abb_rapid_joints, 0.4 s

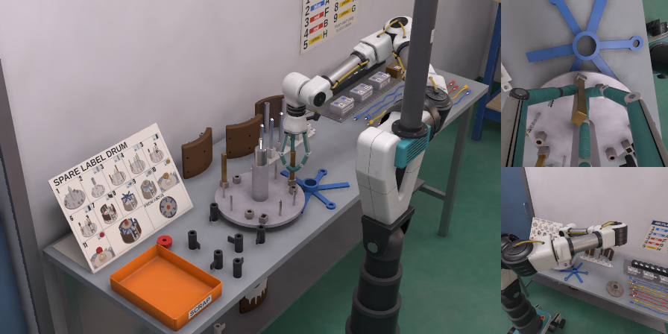R joints 105 52 -118 131 87 -70 -53, 446 -174 111, -1 4 -100, -64 76 4, 6, tips 0 -19 198, 5 2 199, -3 2 199. Torso joints 399. Base. Camera -708 1463 1463, 52 -64 -56, -77 -63 1
MoveAbsJ [105.2,52.3,-118.0,131.4,86.6,-70.1,-52.7], vmax, fine, tool0;
g_MoveTo 5.5;
Set_thumb [0.0,-18.5,197.9];
Set_index [5.3,1.9,198.9];
Set_middle [-2.9,1.7,199.4];
Set_torso [399.3];
Set_base [0.0,0.0,0.0];

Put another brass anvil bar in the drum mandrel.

MoveAbsJ [106.6,52.6,-116.9,131.9,88.6,-71.3,-53.0], vmax, fine, tool0;
g_MoveTo 11.5;
Set_thumb [0.0,-22.2,198.2];
Set_index [7.9,3.9,199.3];
Set_middle [-6.1,3.7,199.7];
Set_base [0.0,0.1,0.0];
